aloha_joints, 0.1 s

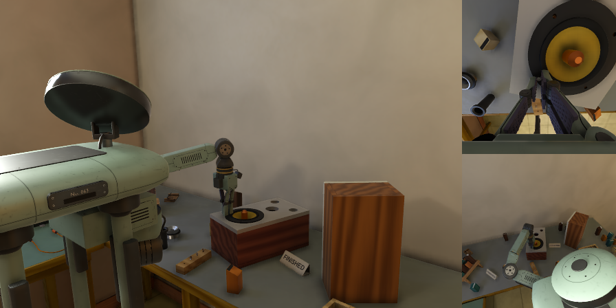R joints -66 106 74 101 71 102 -37, 686 107 172, 0 0 -100, -3 -100 0, 7. Torso joints 604. Base. Camera -332 -899 701, 71 67 -21, 69 -73 -3
[-1.159, 1.853, 1.291, 1.762, 1.231, 1.783, -0.644, 0.06, 0.604, 0.000, 0.000, 0.000]

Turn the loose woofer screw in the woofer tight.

[-1.159, 1.853, 1.292, 1.754, 1.235, 1.785, -0.142, 0.00, 0.603, 0.000, 0.000, 0.000]
